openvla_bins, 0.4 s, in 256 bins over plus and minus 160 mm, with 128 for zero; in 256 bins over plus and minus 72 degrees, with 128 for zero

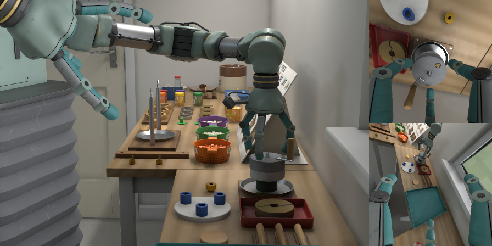R -107 -84 718, 62 36 70, 73 7 -68, 142, tips 0 -82 147, 71 41 147, -71 41 147. L 191 61 1232, 1 97 22, -65 -16 74, 84, tips 0 49 146, 43 -24 147, -44 -27 147. Base. Camera 1277, -1 -97 -22

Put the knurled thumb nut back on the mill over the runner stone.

128 128 128 128 128 128 255 128 128 128 128 128 128 128 128 128 95 120 134 128 155 134 147 128 128 128 127 128 128 129 129 128 128 128 128
